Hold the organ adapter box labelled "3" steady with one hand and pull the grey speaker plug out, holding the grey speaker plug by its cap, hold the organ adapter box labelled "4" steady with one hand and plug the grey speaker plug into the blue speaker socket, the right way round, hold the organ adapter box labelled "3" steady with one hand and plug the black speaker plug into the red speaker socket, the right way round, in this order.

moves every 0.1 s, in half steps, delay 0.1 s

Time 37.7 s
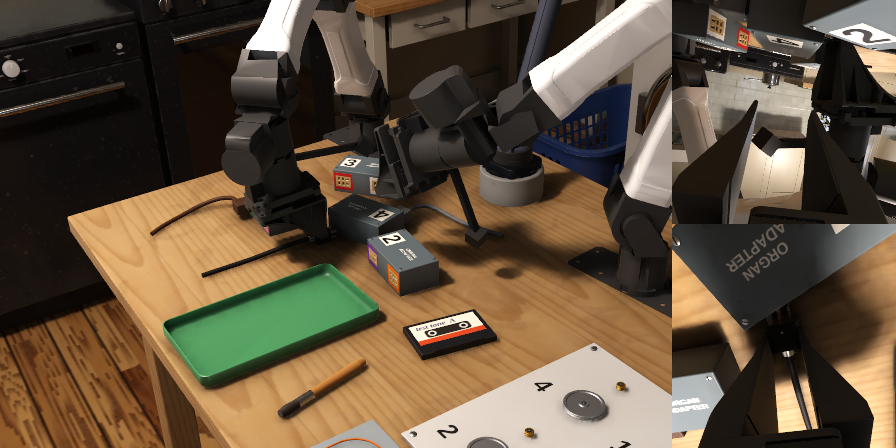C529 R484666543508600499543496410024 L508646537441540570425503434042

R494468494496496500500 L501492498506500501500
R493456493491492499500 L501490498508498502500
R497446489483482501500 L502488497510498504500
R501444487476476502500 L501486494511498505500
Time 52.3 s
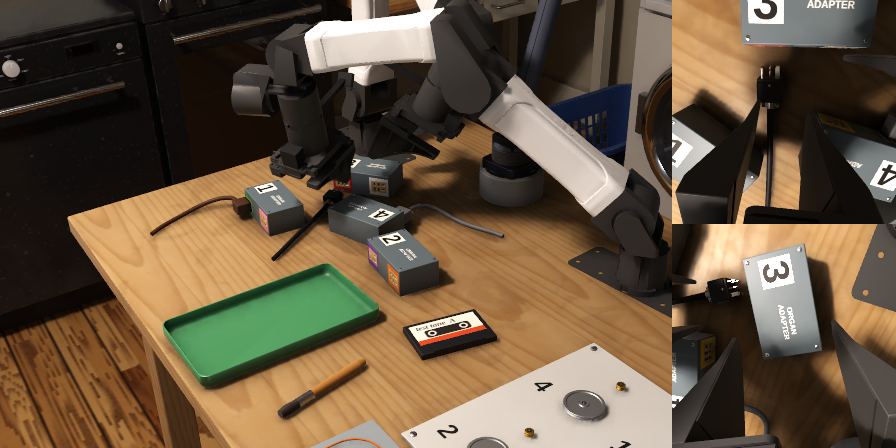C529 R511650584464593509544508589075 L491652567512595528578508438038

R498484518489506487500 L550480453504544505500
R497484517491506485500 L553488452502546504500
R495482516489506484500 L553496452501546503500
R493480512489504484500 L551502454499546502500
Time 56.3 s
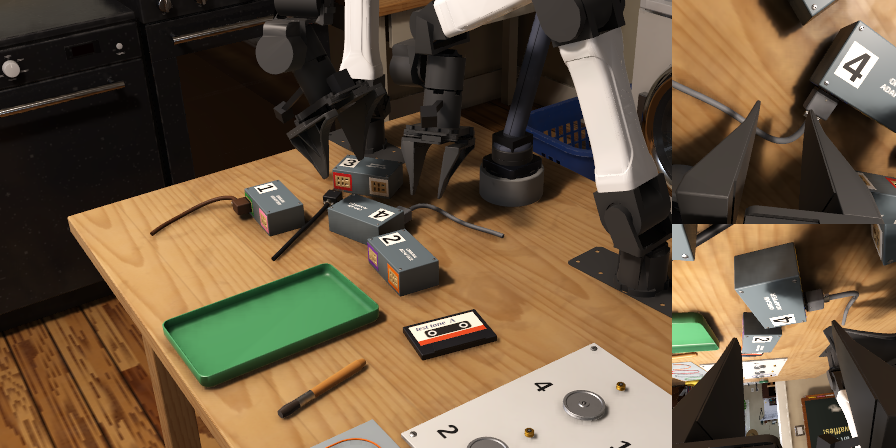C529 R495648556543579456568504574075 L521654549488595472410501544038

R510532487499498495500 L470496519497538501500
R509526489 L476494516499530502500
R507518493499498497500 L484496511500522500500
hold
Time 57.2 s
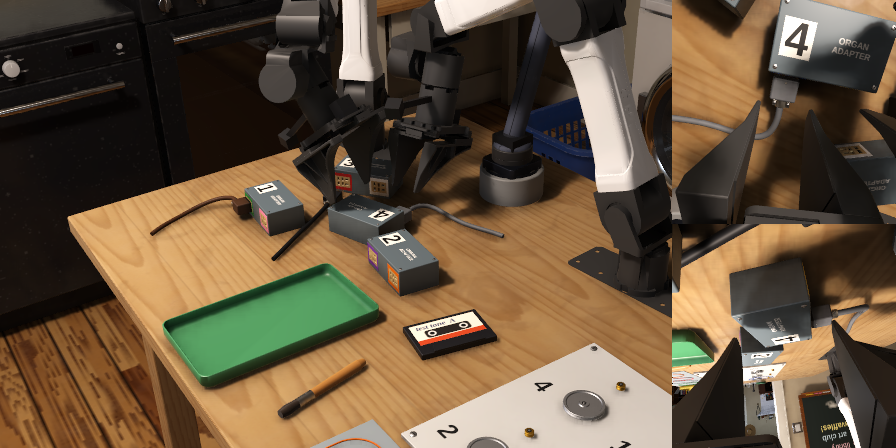C529 R497654553546577456567503574075 L516654552481595476424502565038

R499524490495502501500 L484538483
R498524492 L484538483
R499524495 L488534488499502502500
R499524497 L494532494
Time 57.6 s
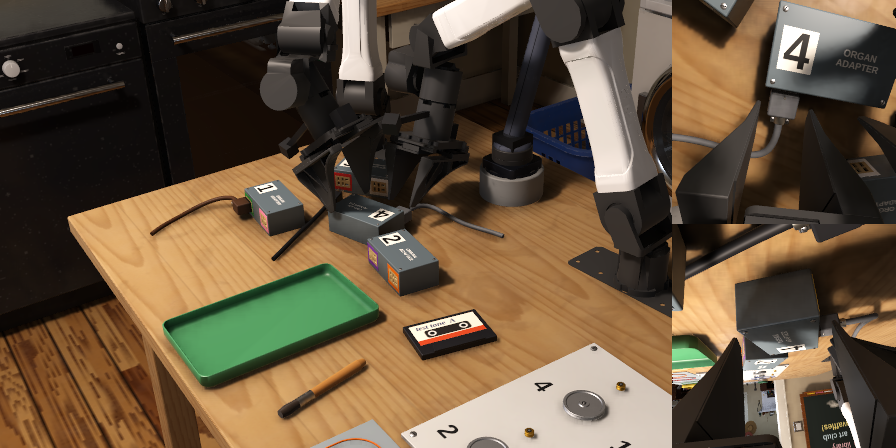C529 R496658552545576454567505574075 L513660550480595476425500566038

R499518497 L497526498
R498512499 L496520500
R498508499
hold
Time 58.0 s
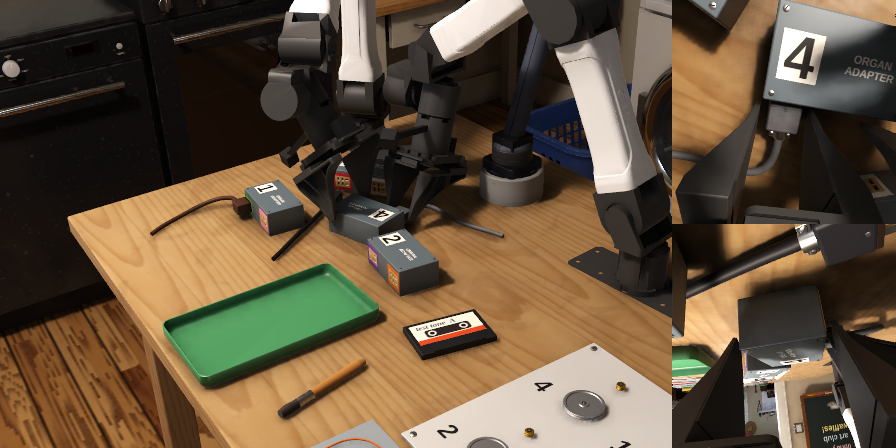C529 R496661552545576454567505574075 L513665550479595476425501566038

hold
R501500498497500501460
R501500498497500501460
R500500500500500500460
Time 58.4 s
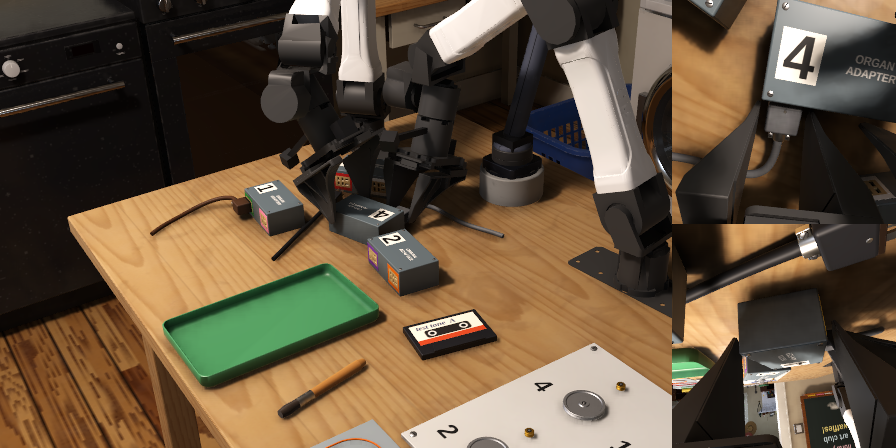C529 R496662552545576454567505574060 L513665550479595476425501566038

R498500499500500500490
R499500497500500500490
R501498498500500500490
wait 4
R498508511508502502500 L498502499
R496516521514504504500 L498504496497500501462
R495518523
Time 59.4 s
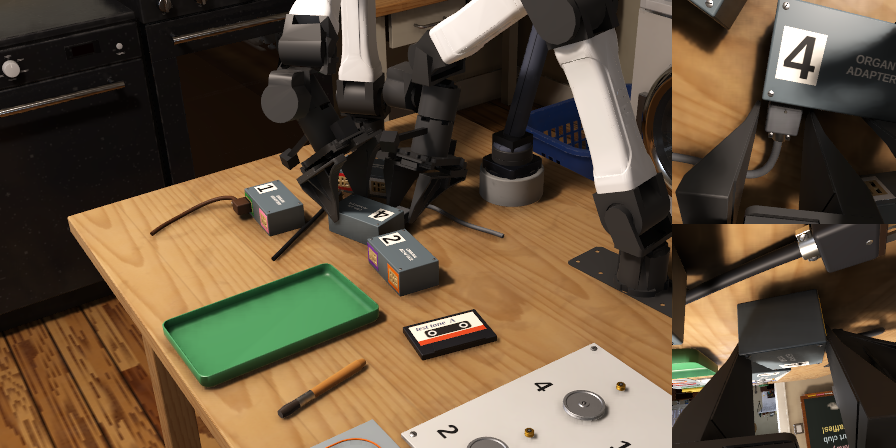C529 R496662552545577454567505574060 L513665549479595475425501566031

hold
L498500499500500500500
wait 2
R515522560532502494500 L487490483490488508500
R535526596548502483500 L478480468482480515500
R550524617557502476500 L471470452473504521500
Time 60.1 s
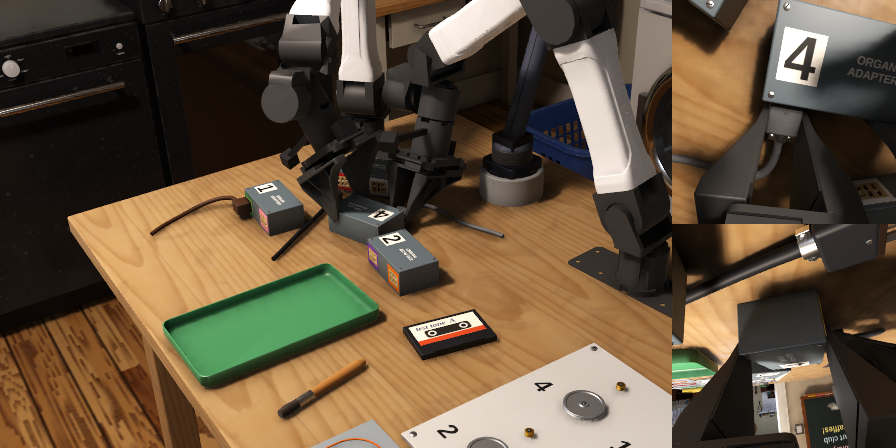C529 R497662552545577455567504574060 L512665549480595475424501565024

R561522631561500469500 L467462442468528522500
R561520634 L463458445467508524500
R560518628560500471500 L462456451468474525500
L465456450468486525500
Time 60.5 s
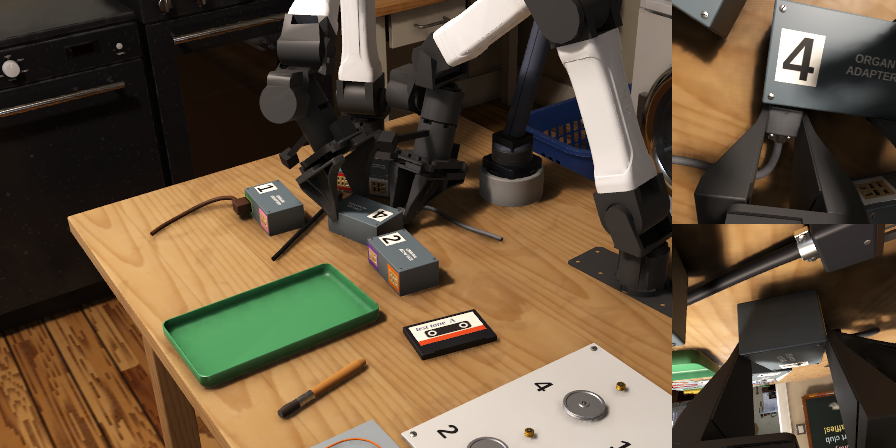C529 R497662554547577456567501574060 L512665548477594474428501569024

L470458446469516523500
L469458448471510524500
L465458450470486526500
L465456450468484525500
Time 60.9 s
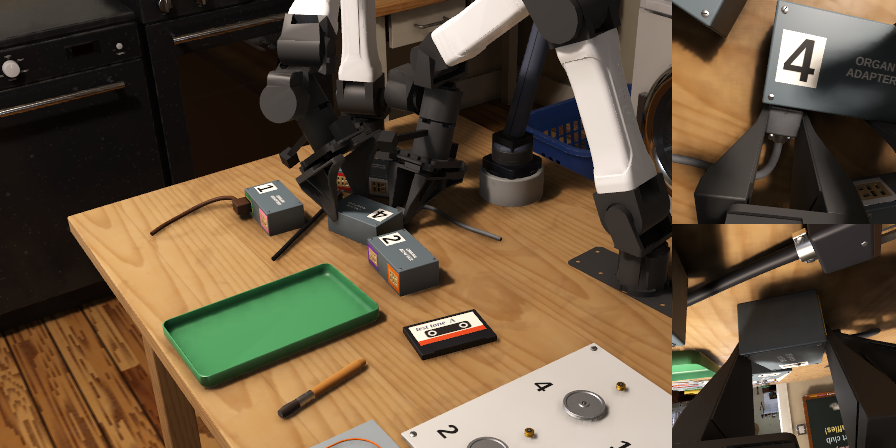C529 R497662554547577456567501574060 L512665548477594474427501568024

R556518623559500473500 L470458453470496522500
R538522603548500483500 L480470467481502516500
R516524578538502495500 L491484485492502509500
R493522550525504506500 L500496500501500503500
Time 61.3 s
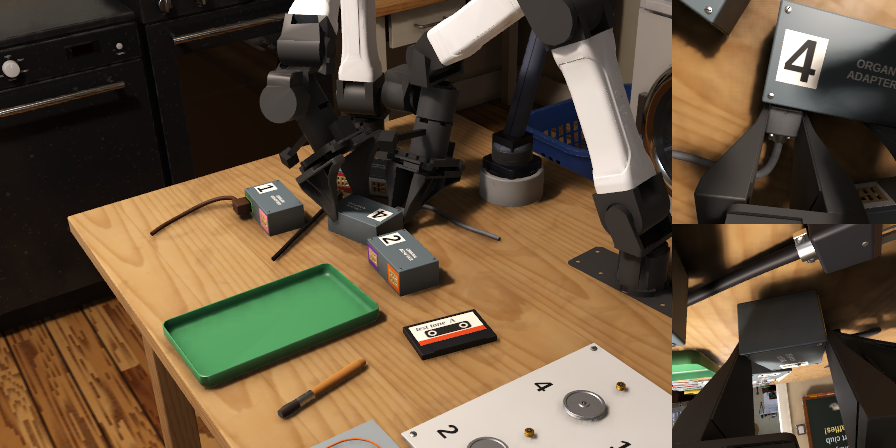C529 R497662553546577456567501574060 L512665548479594473425502566024

R474522527514506516500 L509506512508500495500
R475520522514506516500 L511506513509500494500
R478520521 L509506512
R478520524515506514500
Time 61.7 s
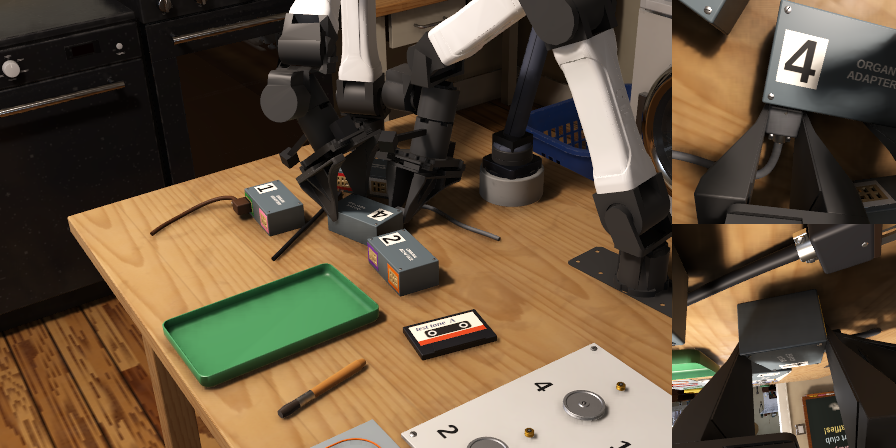C529 R496662552544577455568504573060 L512665550479595475425501567024

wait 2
R489508510506502506500 L503502507504500498500
R499498497500500500515 L501500503500500500514
R503496495498498499500 L501500503
hold
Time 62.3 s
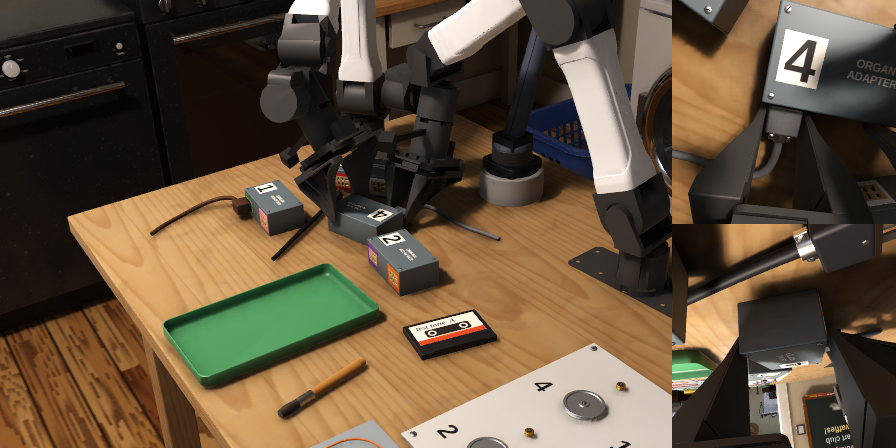C529 R496661552545577454568504573075 L512665550479594475425501567038

hold
L501500503
R498492499 L502492504
R498482499 L504482505
R498466499 L509466508500498500500
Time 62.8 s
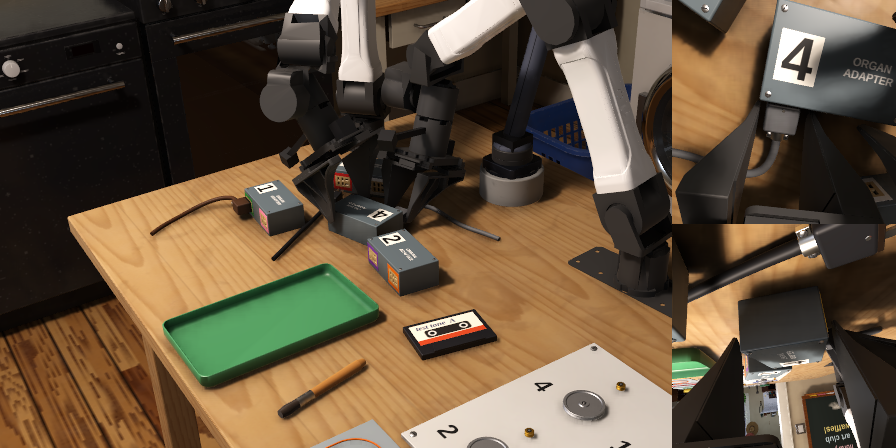C529 R496660551545577454568504573075 L512664550479595475426501567038

R500452500 L514452511502494501500
R498440503 L523454509505484503500
R498436511501502503500 L528462503509474505500
R500434516500502504500 L533476496511464505500
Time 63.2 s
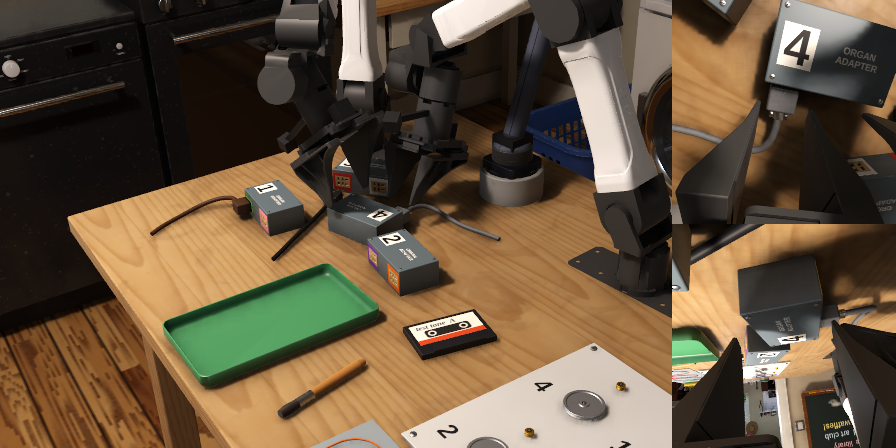C529 R496653551545577454568504573075 L514657551479595475423500564038

R499434521499504506500 L531484491511460505503
R497434524499504506500 L532492487511456505500
R497434528499504506500 L531498484511456505500
R497436531500504504500 L534504483511456505500
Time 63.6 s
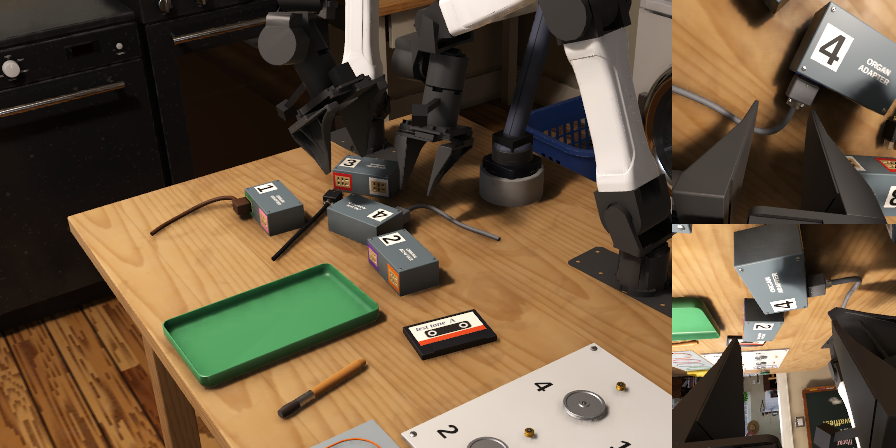C529 R495639555541578452569508572075 L520654550482596477408492540041

R498436534500504507500 L533506480511456505500
R500438535500504507500 L530508478511456505500
R500442538499504509500 L528510477511456505500
R504448540499504509500 L525512478511456505500
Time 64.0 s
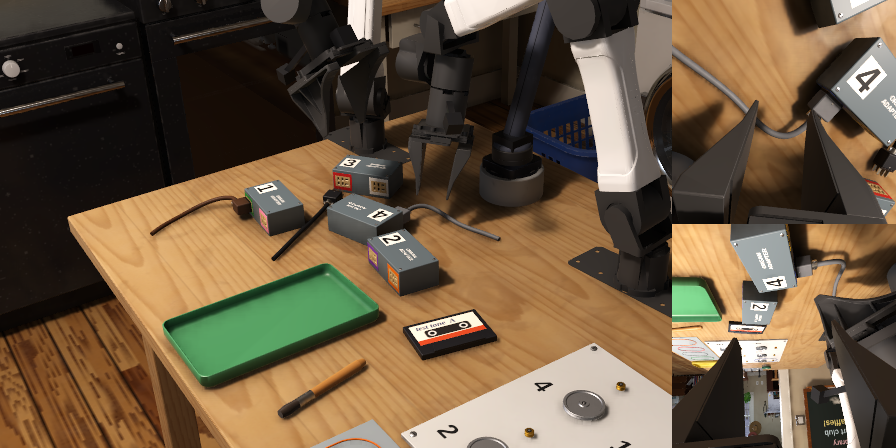C529 R495629560538579451570510571075 L526655546485596478402488516041

R508454540499504509500 L520510479511456505500
R513458541499504509500 L514508481511456505500
R516462538499502509500 L509504482514456504500
R518468537499502509500 L502500482514456504500
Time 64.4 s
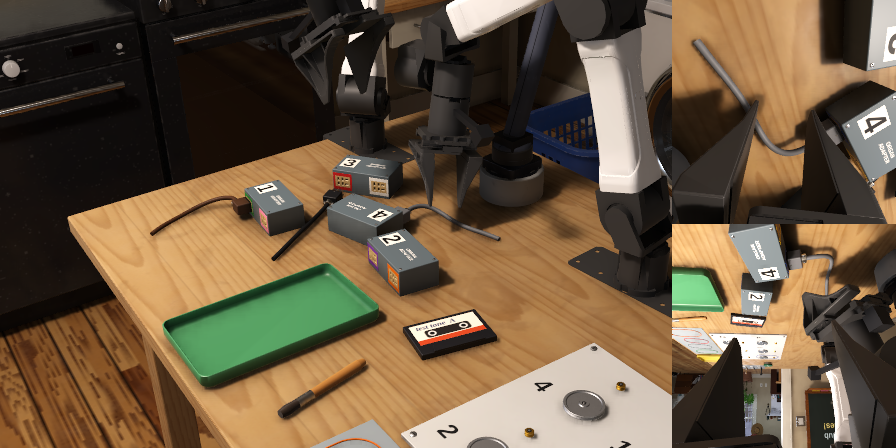C529 R497620567532580450571515569075 L529657542488597481402486487041

R520474536501500510500 L494498482514456504500
R521478534501500510500 L489496484514456504500
R522482532501498510500 L482492487514456504500
R522486530501498510500 L477488491514456504500
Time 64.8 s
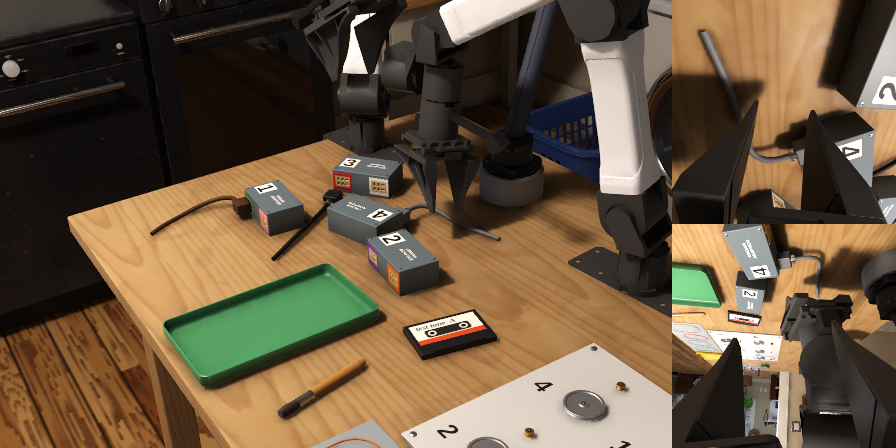C529 R501614574527582449569520569075 L529657538491599487411486456041

R523488528502498508500 L473486495514456504500
R521490522502498508500 L471486498512456503500
R522492518504496509500 L467488504511456502500
R523494512504496509500 L463490510511456502500
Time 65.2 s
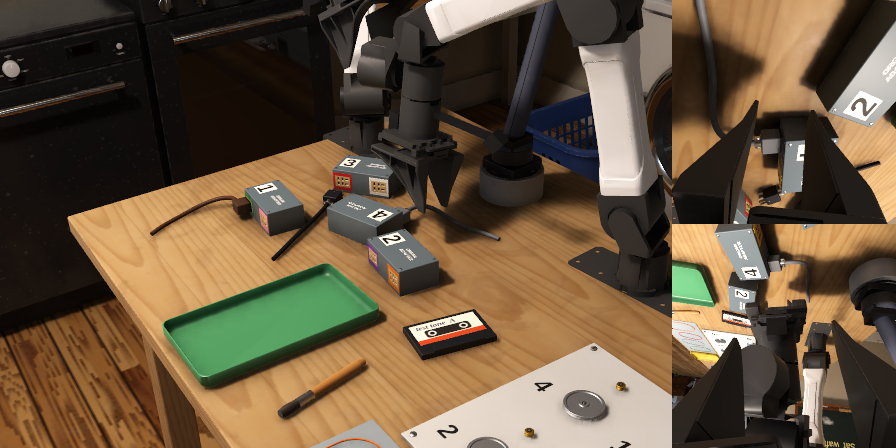C529 R505612578524584450567523571075 L524655537491599492425488435041

R524496507504496509500 L461492518511456502500
R525498501504494509500 L457494525511454502500
R526500495504494512500 L455496531511454502500
R529502492506494513500 L451498538511456502500
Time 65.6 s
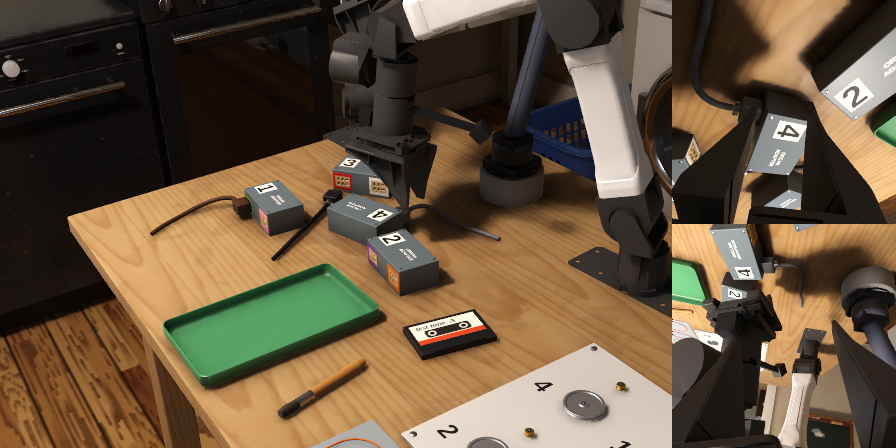C529 R509611579520586453563526573075 L516653540491600496446492416041

R528502489506494513500 L449500541509456501500
R528506484506494513500 L450502544507456500500
R530508481508496514500 L451500545507454500500
R529512480508496514500 L451502545507454500500
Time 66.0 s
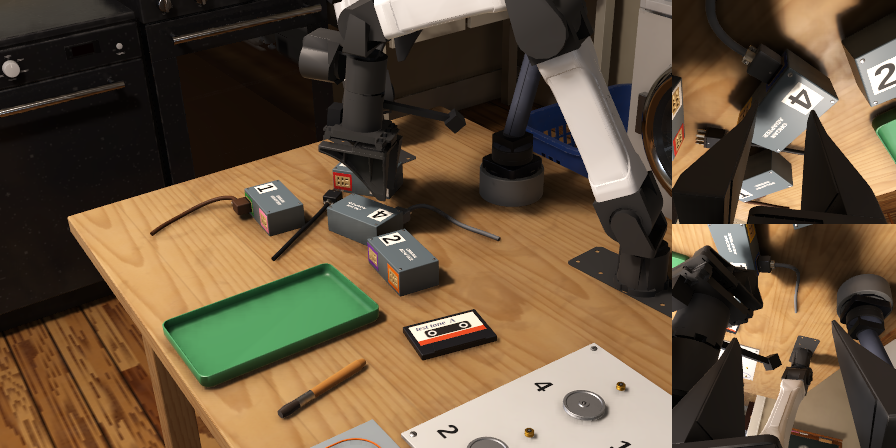C529 R515612577515589457557528577075 L507653548490600499472497404041

R525514478509496515500 L451502545507456500500
R522516479509496515500 L453504542508456498500
R520520479510498518500 L458502538508456498500
R516528482512498519500 L462502535508454498500
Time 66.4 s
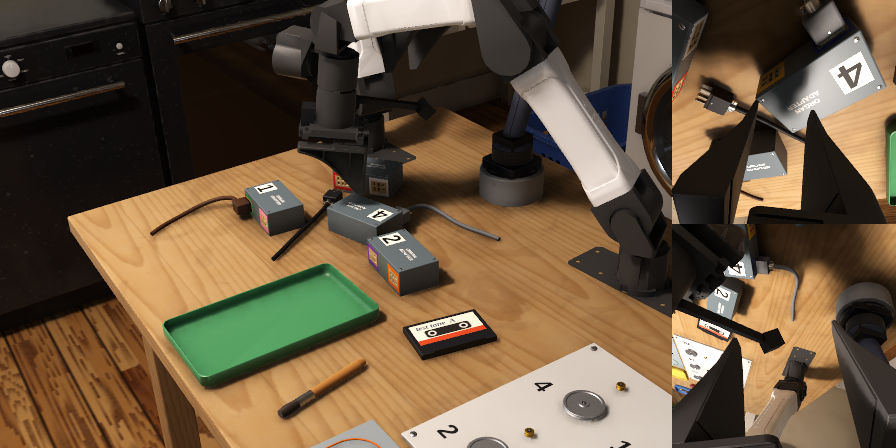C529 R520614573507593463551528581075 L496653557490599502504502400041

R511532486514498520500 L469500532509456496500
R505540491518498520500 L473498528510456495500
R498546496520500521500 L475498525511456493500
R490554505521500522500 L481502524510454492500
